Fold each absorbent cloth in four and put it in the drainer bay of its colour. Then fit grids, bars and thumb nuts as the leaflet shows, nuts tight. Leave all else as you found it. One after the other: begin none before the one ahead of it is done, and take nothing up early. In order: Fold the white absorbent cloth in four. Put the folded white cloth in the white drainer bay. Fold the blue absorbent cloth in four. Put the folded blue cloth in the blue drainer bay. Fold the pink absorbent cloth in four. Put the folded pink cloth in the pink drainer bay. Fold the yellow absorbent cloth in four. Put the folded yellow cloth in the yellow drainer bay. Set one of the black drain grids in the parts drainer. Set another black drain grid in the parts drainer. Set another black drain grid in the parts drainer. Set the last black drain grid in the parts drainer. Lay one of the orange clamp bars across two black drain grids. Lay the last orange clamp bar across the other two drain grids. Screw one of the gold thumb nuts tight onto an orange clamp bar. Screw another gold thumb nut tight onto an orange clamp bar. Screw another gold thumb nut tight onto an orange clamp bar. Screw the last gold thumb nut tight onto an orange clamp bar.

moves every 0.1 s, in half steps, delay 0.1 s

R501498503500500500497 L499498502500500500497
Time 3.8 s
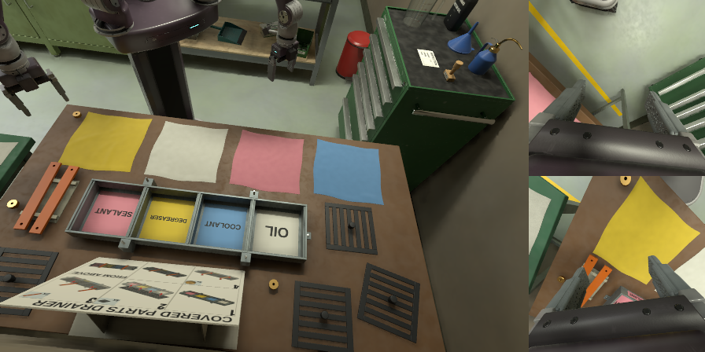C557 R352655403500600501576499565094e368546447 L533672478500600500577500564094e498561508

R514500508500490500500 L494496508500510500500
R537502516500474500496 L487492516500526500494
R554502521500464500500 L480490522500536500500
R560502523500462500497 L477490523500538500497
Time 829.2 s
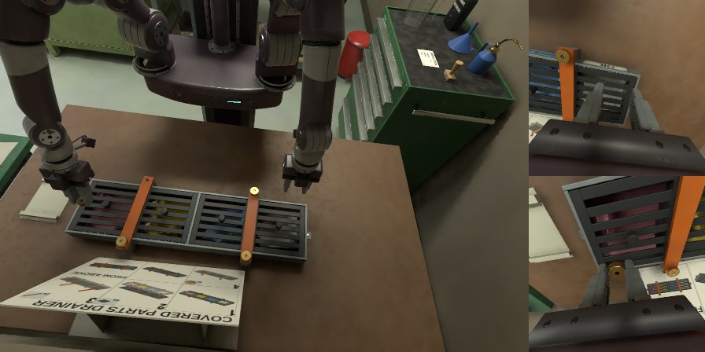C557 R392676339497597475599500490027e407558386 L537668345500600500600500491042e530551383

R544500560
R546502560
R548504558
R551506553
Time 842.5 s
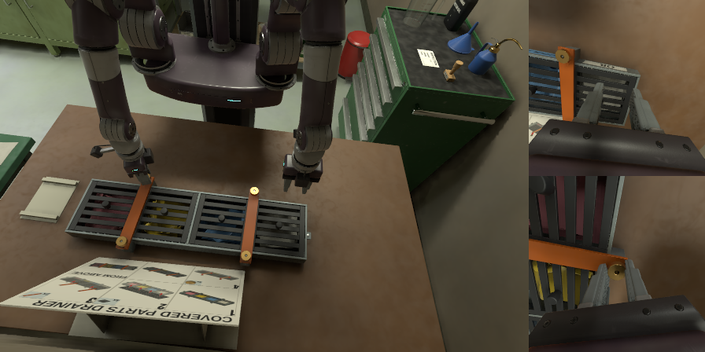C557 R423688363500600500492500600027e425568395 L537668345500600500600500491042e530551382

R500502502500610498500
R500502502500610500500
R500502502500610500500
R500502502500608498500
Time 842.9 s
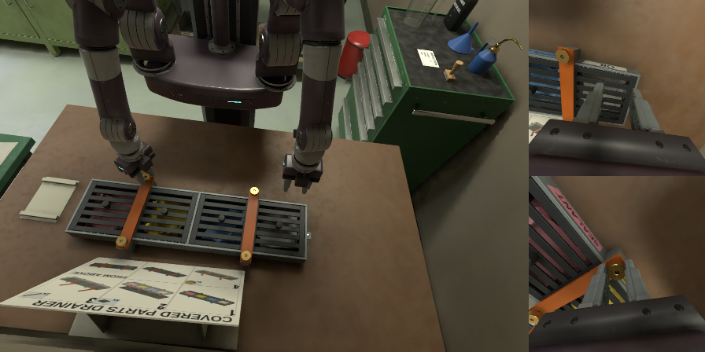C557 R423688363500600500565500576027e425569395 L537668345500600500600500491042e530552383

R500502502498610498500
R500502502498610500500
R500502502500610500500
R500502502500610498500
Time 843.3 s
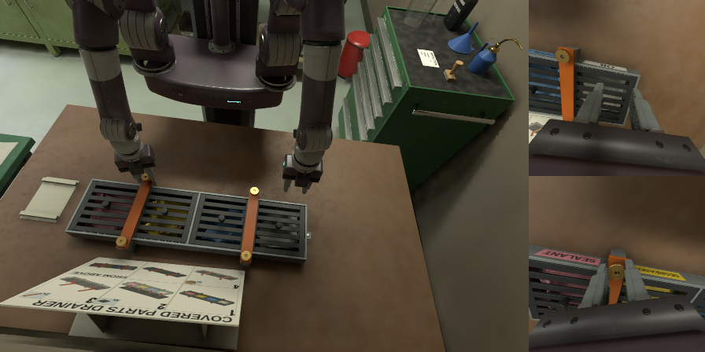C557 R423688363499600500600501508027e425569395 L537668345500600500600500491042e530552383

R500502502500608498500e498506504 Le500500498
R500502502500608498500
R500502502498610498500
R500502502498608498500
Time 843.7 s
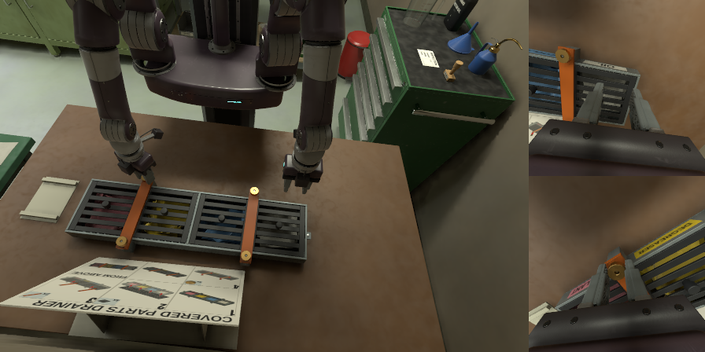C557 R423688363500600500576500435027e425569396 L537668345500600500600500491042e530551383

R500502502500608500500
R500502502500610500500
R500502502500608498500
R500502502498608498500
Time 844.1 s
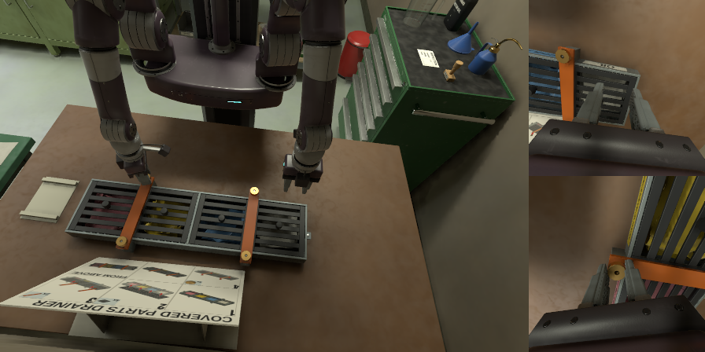C557 R423688363500600501508501400027e425569395 L537668345500600500600500491042e530552383

R500502502498608500500
R500502502500610500500e500504504 Le500500498
R500502502500608498500
R500502502498610498500
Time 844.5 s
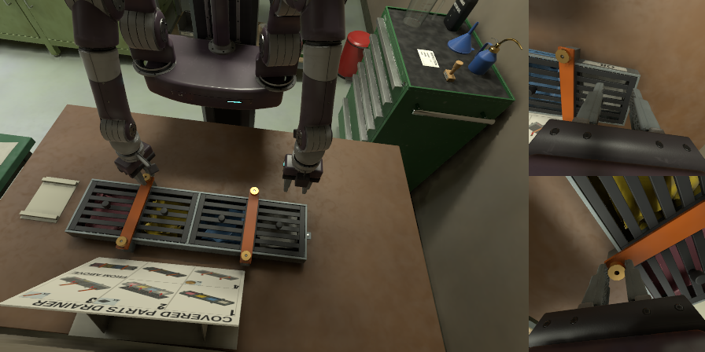C557 R423688363500600501435500424027e425569395 L537668345500600500600500491042e530551383

R500502502498608500500
R500502502500586500500
R500502502500544500500
hold
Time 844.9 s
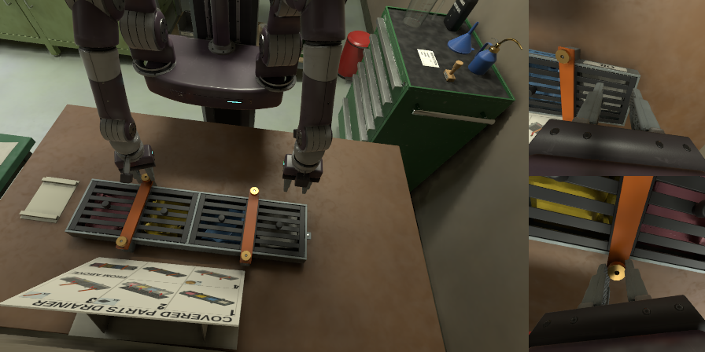C557 R423688363500600500402500480027e425569395 L537668345500600500600500491042e530551383

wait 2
R500500502
R500498502
hold
R500496502
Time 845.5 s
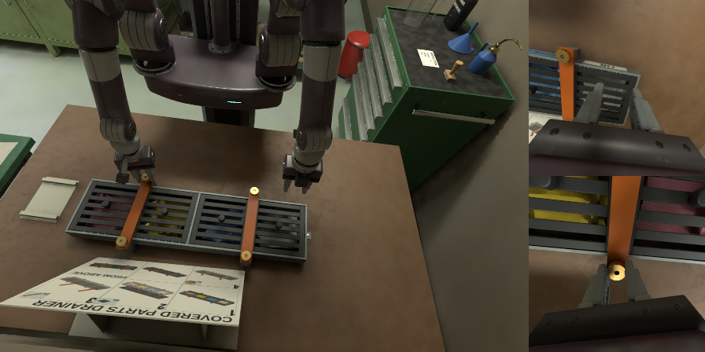C557 R423688363500600500402500482027e425569395 L537668345500600500600500491042e530551383

R500494502
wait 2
R500496502
R500498502
hold
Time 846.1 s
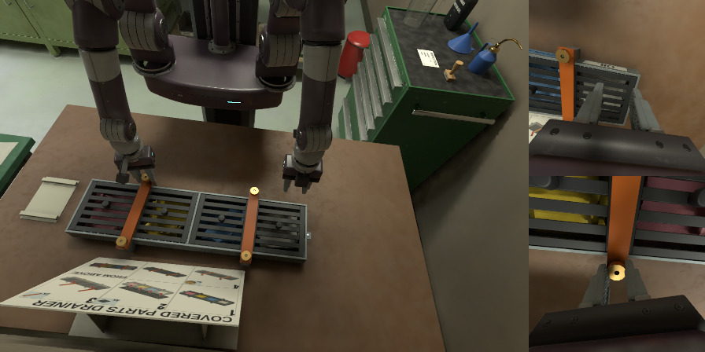C557 R423688363500600500402500482027e425569395 L537668345500600500600500491042e530551383

R500498502500500500514
R500498502500500500510
hold
hold
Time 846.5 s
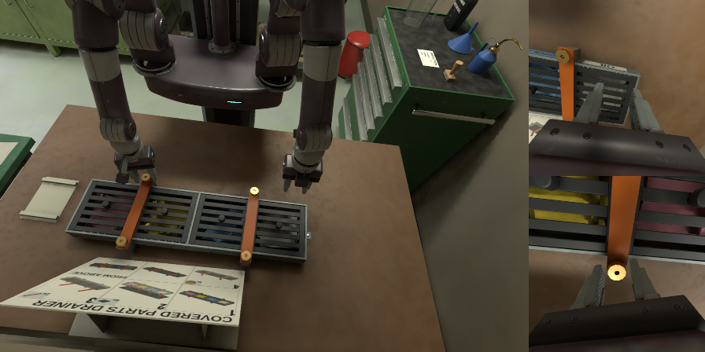C557 R423688363500600500402500482037e425569395 L537668345500600500600500491042e530551383

R498498502500492500500
R498498502500454500500
R500500502500414500500
R500500502500392500500e500504504 Le500500498
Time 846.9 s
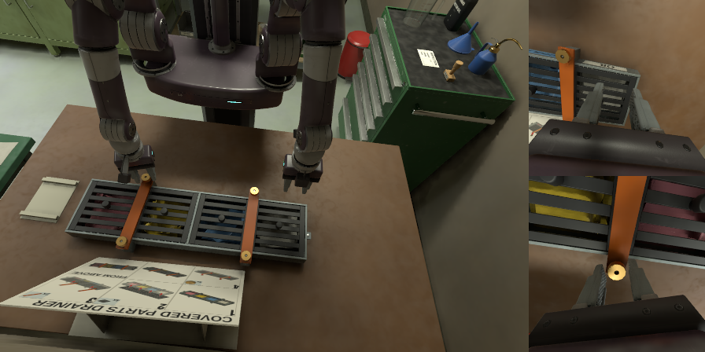C557 R423688363500600500408500461037e425569395 L537668345500600500600500491042e530551383

R500498502500388500500
R500498502500386500500
R500498502500386500500
R498498502500388502500
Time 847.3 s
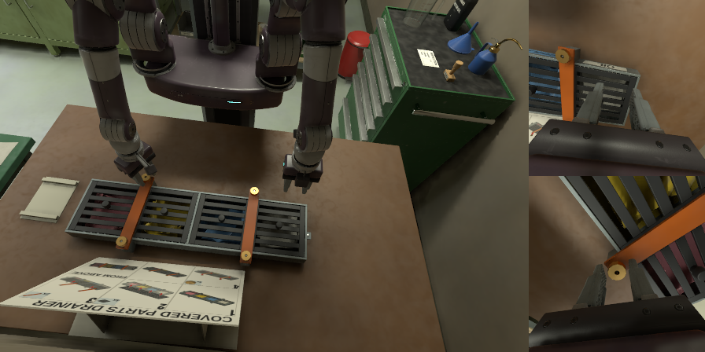C557 R423688363500600500465500406037e425569395 L537668345500600500600500491042e530551383

R498498502500386502500
R500500502500386500500
R500500502500386500500
R500498502500388500500e500504504 Le500500498
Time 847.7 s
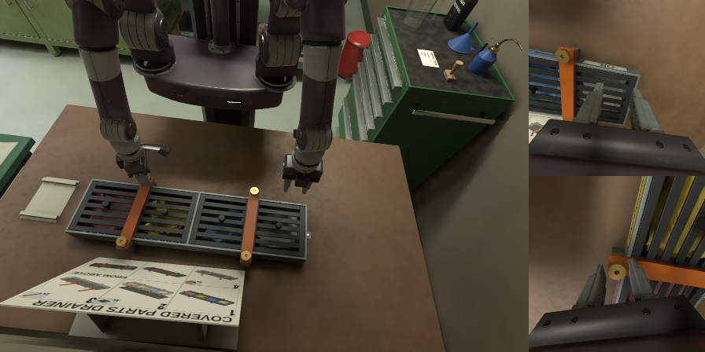C557 R423688363500600500546500411037e425568395 L537668345500600500600500491042e530551383

R500498502500388500500
R500498502500386502500
R498498502500388502500
R498500502500388500500
